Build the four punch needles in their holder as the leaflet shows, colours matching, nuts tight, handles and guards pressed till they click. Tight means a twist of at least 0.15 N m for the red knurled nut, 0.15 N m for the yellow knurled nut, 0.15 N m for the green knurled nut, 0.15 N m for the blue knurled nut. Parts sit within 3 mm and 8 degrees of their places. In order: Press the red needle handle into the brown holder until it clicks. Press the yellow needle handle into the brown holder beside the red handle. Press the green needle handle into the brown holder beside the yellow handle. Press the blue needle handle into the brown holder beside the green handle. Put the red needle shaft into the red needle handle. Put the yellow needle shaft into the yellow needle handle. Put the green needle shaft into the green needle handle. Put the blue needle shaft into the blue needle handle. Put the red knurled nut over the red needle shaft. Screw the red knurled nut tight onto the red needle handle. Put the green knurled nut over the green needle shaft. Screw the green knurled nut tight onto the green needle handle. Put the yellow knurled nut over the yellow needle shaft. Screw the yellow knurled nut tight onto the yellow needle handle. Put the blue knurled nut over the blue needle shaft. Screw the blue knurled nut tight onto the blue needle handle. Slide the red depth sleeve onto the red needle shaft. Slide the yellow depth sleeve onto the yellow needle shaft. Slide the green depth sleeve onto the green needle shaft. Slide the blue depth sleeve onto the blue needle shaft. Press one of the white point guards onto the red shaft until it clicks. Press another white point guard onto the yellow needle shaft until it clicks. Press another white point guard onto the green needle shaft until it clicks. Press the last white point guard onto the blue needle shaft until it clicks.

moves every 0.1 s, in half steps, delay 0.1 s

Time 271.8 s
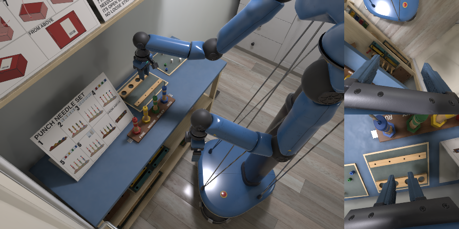C556 R473747475499600500442499419028e553693465 L530743367500600500498500400094e605706350

R530510603
R534512602502498500500
R537512598502496500500
R541514597
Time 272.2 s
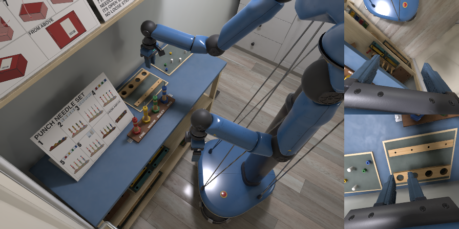C556 R480750498499600499444499417028e557694474 L530743367500600500498500400094e605706350

R543518597500498498500
R545520597
R545520595502496500500
R545522593
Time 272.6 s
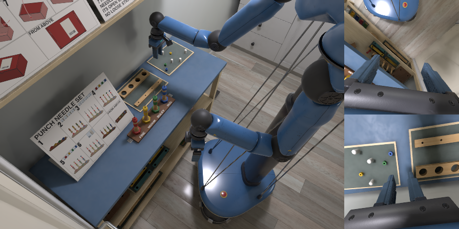C556 R490754520500600499445499416028e560694482 L530743367500600500498500400094e605706350

R547522594500498500500
R547522594500496500500
R546522591
R538518576502498500500
